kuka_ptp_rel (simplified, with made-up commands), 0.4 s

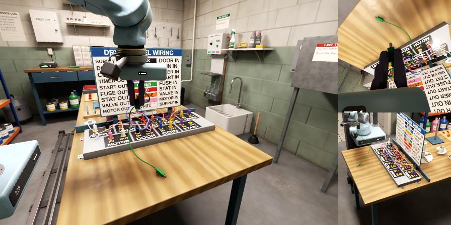R joints 48 27 36 90 -36 81 -100, 527 -196 248, 1 5 -100, -91 41 1, 11. Torso joints 446. Base. Camera 445 -574 358, 40 85 -35, 91 -42 1

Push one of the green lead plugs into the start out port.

PTP_REL {A1 -6.36, A2 8.36, A3 1.56, A4 -6.95, A5 5.90, A6 -4.27, A7 7.94}
GRIP(0.0)
